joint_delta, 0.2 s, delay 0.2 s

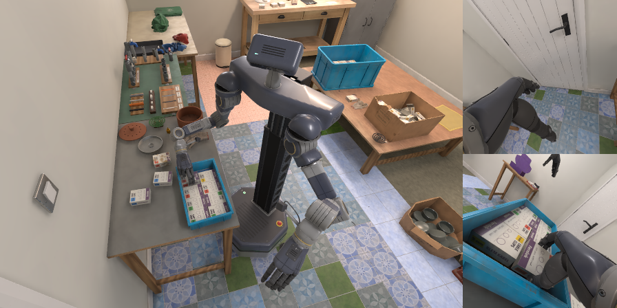R joints 105 30 -98 103 82 -76 -73, 376 -185 47, 15 29 -94, 36 87 33, 67, tips 16 6 125, 23 88 125, 6 87 125, -10 43 56, -22 42 51. L joints 76 58 -43 102 58 -94 13, 463 425 265, 10 -15 -98, -98 -21 -7, 96, tips 15 12 123, 21 -106 124, 4 -106 125, -13 -107 122, -28 -104 102. Torso joints 608. Base. Camera 740 505 1070, -47 -48 -74, -73 68 1

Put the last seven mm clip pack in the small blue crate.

R486488493492484516501486t498509500i500495500m500495500r500500500l501500500 L499500500499499501500500 B500500500
